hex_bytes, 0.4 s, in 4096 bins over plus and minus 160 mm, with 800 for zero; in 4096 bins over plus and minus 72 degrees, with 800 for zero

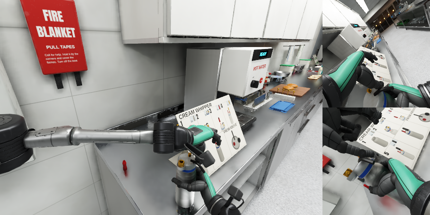R 56 420 404, -92 2 40, 40 -2 92, 37, tips 16 14 123, 21 69 124, 4 64 125, -12 69 121, -27 79 109. L 151 329 406, 35 90 28, -68 44 -59, 74, tips 12 -6 125, 24 -95 126, 6 -94 125, -10 -40 66, -21 -39 59. Base. Camera 536, 0 39 92, 100 1 0

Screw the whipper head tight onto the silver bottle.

800800800800800800C4380080080080080080080080080080080080080080080084E89D7BA80080080026C82682E7F4800800800800800800800800800800800800800800800
